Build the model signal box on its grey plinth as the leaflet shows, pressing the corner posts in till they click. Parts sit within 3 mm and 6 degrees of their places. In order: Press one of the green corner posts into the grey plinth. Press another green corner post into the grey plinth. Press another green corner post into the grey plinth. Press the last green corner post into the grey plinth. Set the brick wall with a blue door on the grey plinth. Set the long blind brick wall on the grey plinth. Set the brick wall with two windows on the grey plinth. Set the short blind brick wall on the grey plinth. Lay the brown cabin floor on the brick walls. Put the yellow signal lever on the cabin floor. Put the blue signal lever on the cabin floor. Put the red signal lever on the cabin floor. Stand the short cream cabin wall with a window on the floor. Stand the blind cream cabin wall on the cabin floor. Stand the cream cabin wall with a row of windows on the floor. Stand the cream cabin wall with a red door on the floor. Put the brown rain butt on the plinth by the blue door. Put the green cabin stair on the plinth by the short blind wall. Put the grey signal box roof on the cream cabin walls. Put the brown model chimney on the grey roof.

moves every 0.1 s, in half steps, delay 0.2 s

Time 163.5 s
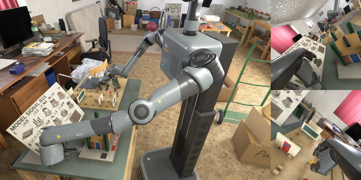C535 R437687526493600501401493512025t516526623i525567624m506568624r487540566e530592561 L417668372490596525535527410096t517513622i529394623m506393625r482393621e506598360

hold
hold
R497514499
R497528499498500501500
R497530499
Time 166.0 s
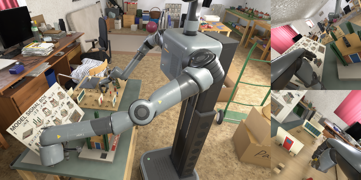C535 R437693525493600500401493512003t517536623i524555624m506555625r487540565e530598559 L417668372490596525535527410096t517513622i529394623m506393625r482393621e506599359

Ri500495498m500493497r500500497
Rr500500497
Rr500500497
R500496500t501511496m500492496r500500497
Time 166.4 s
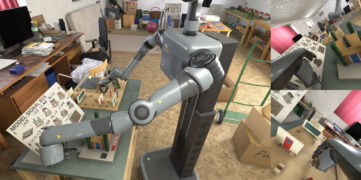C535 R437693525493600500401493512002t517536623i524555624m506555625r487540561e530598559 L417668372490596525535527410096t517513622i529394623m506393625r482393621e506599359

R500474500
R500450496t501512496r500501498
R503434480
R507426461r500501499
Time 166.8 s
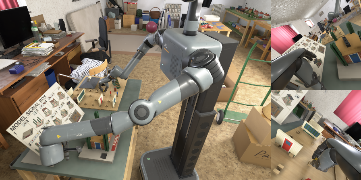C535 R436688525493600500401493512002t517536623i524555624m506555625r487540558e530594560 L417668372490596525535527410096t517513622i529394623m506393625r482393621e506599359

R511432436t501513496i500494498m500491496r500501499e483460506
R512442417t501514495m500491495r500501499
R515452407r500501499
R517460402
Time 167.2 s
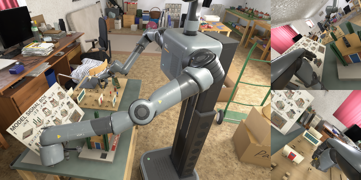C535 R439673512493600500401493512002t517536623i524554624m506555625r487542557e527586562 L417668372490596525535527410096t517513622i529394623m506393625r482393621e506598360

R516466400
R516468398e467548474
R516472398
R516476398
